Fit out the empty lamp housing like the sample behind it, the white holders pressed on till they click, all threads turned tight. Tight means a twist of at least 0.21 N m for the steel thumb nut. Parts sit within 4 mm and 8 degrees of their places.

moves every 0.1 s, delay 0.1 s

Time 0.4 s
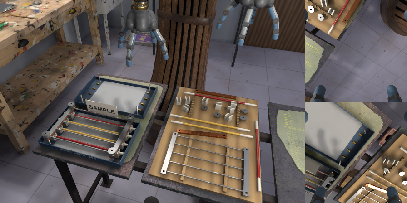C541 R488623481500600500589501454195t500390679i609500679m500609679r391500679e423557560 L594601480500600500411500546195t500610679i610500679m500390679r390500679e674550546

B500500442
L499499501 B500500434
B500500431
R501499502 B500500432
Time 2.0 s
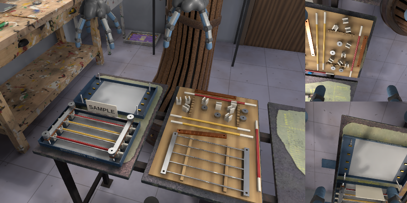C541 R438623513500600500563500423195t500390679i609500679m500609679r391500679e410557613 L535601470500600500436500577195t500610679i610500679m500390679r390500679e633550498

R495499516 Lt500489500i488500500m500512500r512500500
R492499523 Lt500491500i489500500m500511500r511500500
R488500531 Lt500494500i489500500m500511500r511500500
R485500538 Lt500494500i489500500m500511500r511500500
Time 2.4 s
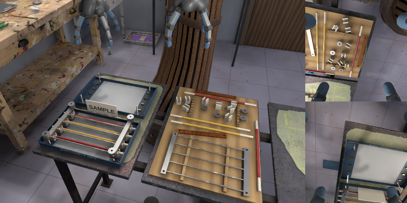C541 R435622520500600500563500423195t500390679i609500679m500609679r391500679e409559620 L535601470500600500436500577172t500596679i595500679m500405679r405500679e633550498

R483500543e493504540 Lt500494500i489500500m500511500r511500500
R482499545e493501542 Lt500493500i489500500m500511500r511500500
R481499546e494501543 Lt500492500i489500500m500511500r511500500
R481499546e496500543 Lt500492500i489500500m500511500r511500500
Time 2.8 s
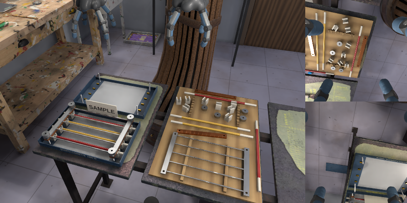C541 R428622539500600499563499423195t500390679i609500679m500609679r391500679e406561638 L535601471500600500436500577150t500588679i581500679m500419679r419500679e634550498

R481500546 Lt500491500i488500500m500511500r512500500
R481500546 Lt500491500i488500500m500512500r512500500
R481500546 Lt500491500i488500500m500512500r512500500
R481499546 Lt500491500i488500500m500512500r512500500
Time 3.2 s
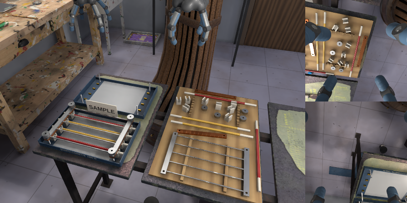C541 R419623558500600499563500423195t500390679i609500679m500609679r391500679e405561659 L535601470500600500436500577124t500577679i567500679m500433679r433500679e634550498

R481499546 Lt500490500i488500500m500512500r512500500
R481500546 Lt500488500i488500500m500513500r512500500
R481500546 Lt500488500i487500500m500513500r513500500
R481500546 Lt500488500i487500500m500513500r513500500
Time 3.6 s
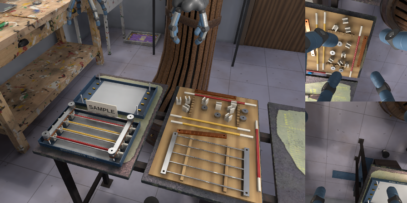C541 R411623578500600499564500423195t500390679i609500679m500609679r391500679e407558680 L535601471500600500436500577095t500563679i552500679m500448679r448500679e634550498

R482499546 Lt500487500i487500500m500513500r513500500
R482499545 Lt500487500i487500500m500513500r513500500
R483499543 Lt500487500i487500500m500513500r513500500
R484500539 Lt500487499i494500499m500506499r506500499
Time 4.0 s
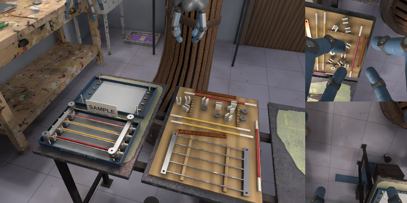C541 R402622597500600500564500423195t500390679i609500679m500609679r391500679e411552699 L535601471500600500436500577063t500546679i537500679m500463680r463500680e633550498

R487500532 Lt500487499i495500499m500505499r505500499
R490500525 Lt500497499i494500498m500507498r506500498
R494499518 Lt500491496i481500492m500520492r519500492
R497499511 Lt500497500i500500501m500500501r500500501
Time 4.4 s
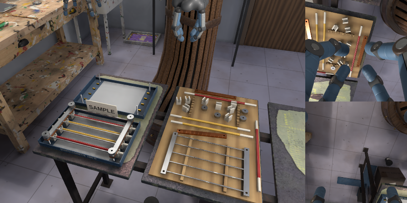C541 R397623610500600500564500423195t500390679i609500679m500609679r391500679e416547711 L535601471500600500436500577043t500535678i528500678m500472678r472500678e633550498

R499499505 Lt500498501m500494502
Lt500500503i509500504r491500504
Lt500499501
hold
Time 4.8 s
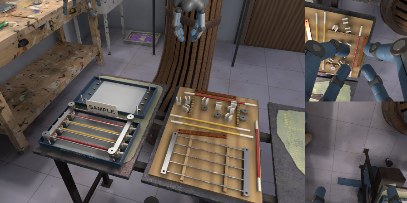C541 R396622612500600500563500423195t500390679i609500679m500609679r391500679e417546714 L535601471500600500436500577040t500531679i529500679m500471678r471500679e633550498

hold
hold
L502499501
R501499502 L502499502
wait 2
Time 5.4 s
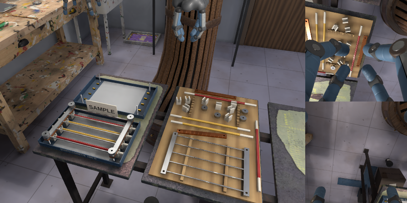C541 R396622612500600500563500423195t500390679i609500679m500609679r391500679e417546714 L535601471500600500436500577040t500530679i529500679m500470679r471500679e634550498

hold
R501500500
hold
L500500500
R501499501 L499500499499500501500
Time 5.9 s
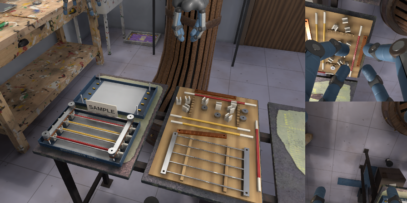C541 R396622612500600500563500423195t500390679i609500679m500609679r391500679e417546714 L535601471500600500436500577040t500530679i529500679m500470679r471500679e634550498

L498500498e497506503
L498500498499500502500e496508505
L497500497499500502500e496508504
L496500497499501502500e495509504
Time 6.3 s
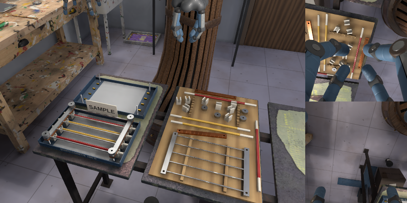C541 R396622612500600500563500423195t500390679i609500679m500609679r391500679e417546714 L534601470498600499436499577040t500530679i529500679m500470679r471500679e633552499

L496501496498501502500e495510505
L495501495498500503500e495510507
L495501495498500503500e494512508
L495501494497500503500e493513509
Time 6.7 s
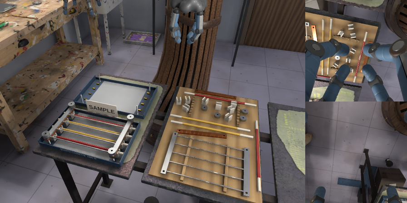C541 R396622612500600500563500423195t500390679i609500679m500609679r391500679e417546714 L531601467494600497437499577040t500530679i529500679m500470679r471500679e631556502

L494501494497500503500e492514510
L494500493497500503500e491514510
L494500492497500504500e490515511
L494500491497500504500e490516512
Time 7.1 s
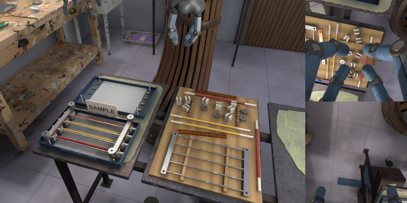C541 R396622612500600500563500423195t500390679i609500679m500609679r391500679e417545714 L528602464490599493437499578040t500530679i529500679m500470679r471500679e628562506

L494501491496500504500e488516512
L494501491496500503500e487518513
L495500490496500503500e485518514
L495500489496499504500e485518515
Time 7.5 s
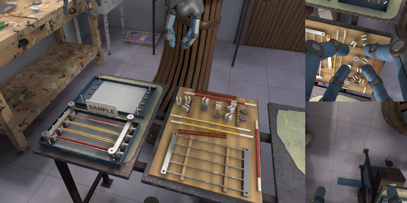C541 R396622612500600500563500423195t500390679i609500679m500609679r391500679e417546714 L525602459485598488437499578040t500530679i529500679m500470679r471500679e623569512

L495501488496499504500e484518516
L496501488495499503500e482518516
L497500488495499503500e480517517
L498500488495499503500e479517517
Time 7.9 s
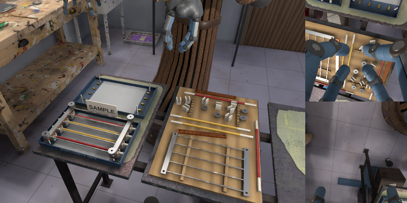C541 R396622612500600500563500423195t500390679i609500679m500609679r391500679e417546714 L523603453479596482436501577040t500530679i529500679m500470679r471500679e616577519

L499501487495498502500e478517517
L500501487496498502500e476517516
L501501487496498502500e474516517
L502502488496497501500e473515518
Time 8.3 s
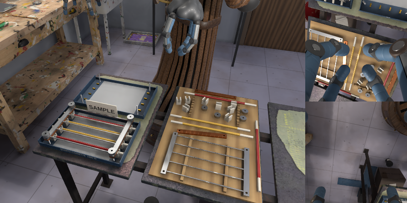C541 R396622612500600500563500423195t500390679i609500679m500609679r391500679e417546714 L522603447476594476434503576040t500530679i529500679m500470679r471500679e607585527

L502502488495497501500e472514518
L503502488496497501500e471514517
L504503489496497500500e469513516
L505504490496497500500e468511517
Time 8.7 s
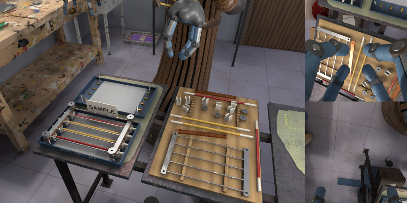C541 R396622612500600500563500423195t500390679i609500679m500609679r391500679e417546714 L523604441476592470431506572040t500530679i529500679m500470679r471500679e594591534

L506504490497497500500e467510516
L507504491498497500500e466508515
L507505492498497499500e465507515
L508506494498496498500e464505514
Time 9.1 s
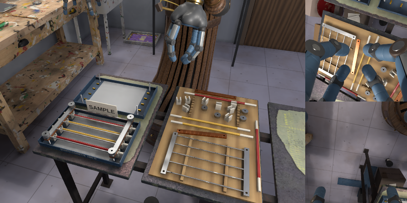C541 R396622612500600500563500423195t500390679i609500679m500609679r391500679e417546714 L525606437477591466428508569040t500530679i529500679m500470679r471500679e580595542

L508507495499496498500e464504514
L508507496499497498500e464503513
L508508498500497498500e463501512
L508509499500497498500e463500511
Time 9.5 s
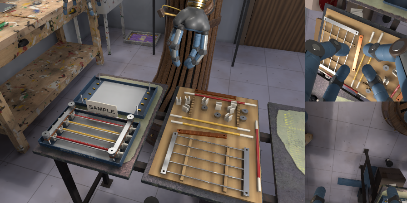C541 R396622612500600500563500423195t500390679i609500679m500609679r391500679e417546714 L529610435481591464425511565040t500530679i529500679m500470679r471500679e560597549

L507509500501497498500e463498510
L506510502502498498500e463496508
L507510503502498498500e463494507
L506510504502498498500e463493507
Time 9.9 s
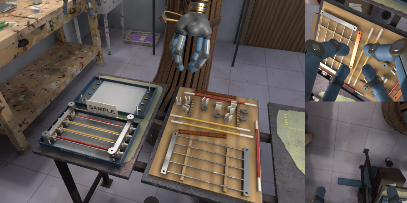C541 R396622612500600500563500423195t500390679i609500679m500609679r391500679e417546714 L531613435484592465424511564040t500530679i529500679m500470679r471500679e547596552

L505510505503498498500e463492505
L505510506503498497500e464490503
L505510506504499497500e464489502
L506511506504500498500e465487500
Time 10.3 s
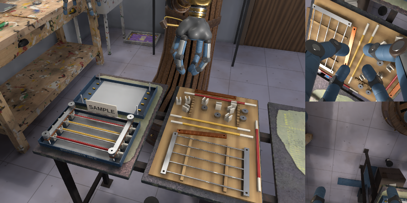C541 R396622612500600500563500423195t500390679i609500679m500609679r391500679e417546714 L533618437487594468422510562040t500530679i529500679m500470679r471500679e531593554

L508511506504500498500e466486498
L510511506504500497500e467486496
L513512505504500497500e468485493
L516513505504501497500e469484490
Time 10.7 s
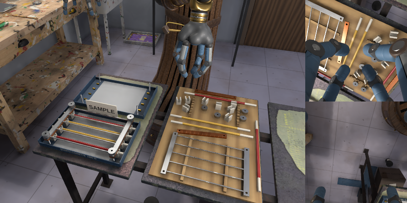C541 R396623612500600500563500423195t500390679i609500679m500609679r391500679e417546714 L536623440490596474423509563040t500530679i529500679m500470679r471500679e516587553

L520514504504502496500e471483487
L524515503504503496500e474482483
L526516503504504496500e477482480
L528515503504504495500e481484479
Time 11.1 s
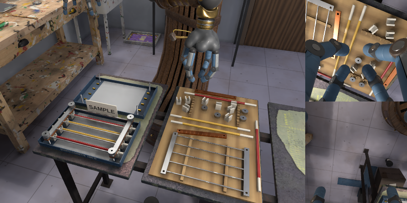C541 R396622612500600500563500423195t500390679i609500679m500609679r391500679e417546714 L545630442494598480426508567040t500530679i529500679m500470679r471500679e504580548

L527514504504504496500e484485479
L526513504503504496500e487486479
L524512504503504497500e489487479
L522512504504504497500e490487479
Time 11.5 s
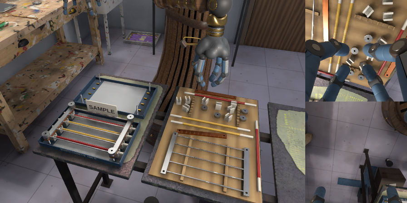C541 R396622612500600500563500423195t500390679i609500679m500609679r391500679e417546714 L556636444498599486431509572040t500530679i529500679m500470679r471500679e497573538

L520511505504505497500e492487479
L519510505503505498500e493488480
L517509505503504499500e494488481
L516508504503504499500e495488482
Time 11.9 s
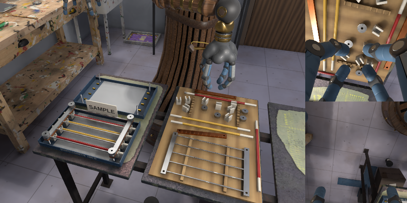C541 R396622612500600500563500423195t500390679i609500679m500609679r391500679e417546714 L565641446500600491437506577040t500530679i529500679m500470679r471500679e494568529

L514507504503504499500e496489483
L512507504502504499500e496490484
L511506504502504499500e497491485
L510505504502504499500e498491486
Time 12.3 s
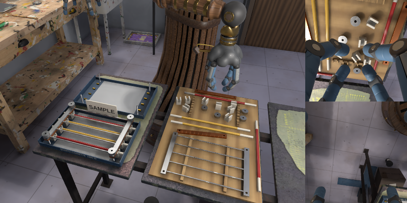C541 R396622612500600500563500423195t500390679i609500679m500609679r391500679e417546714 L570644448500600495442504581040t500530679i529500679m500470679r471500679e493563521

L509505504502504500500e499492487
L507505503502503500500e500493488
L506504502502502500500e499493489
L506502502502502500500e500494491
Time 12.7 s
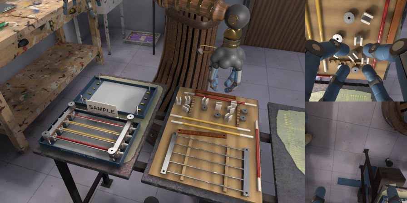C541 R396622612500600500563500423195t500390679i609500679m500609679r391500679e417546714 L573646450500600498447502584040t500530679i529500679m500470679r471500679e492560515

L506502502501502500500e500495493
L504502501501502500500e499496494
L503502501e499497495
L503501501500501500500e499497497
